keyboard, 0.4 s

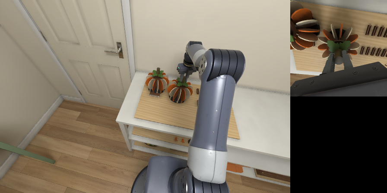R 256 576 595, 0 100 1, 98 0 19, 24. Base. Camera 1588, 0 79 61, 100 0 0

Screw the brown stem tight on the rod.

> r1 q1 z10
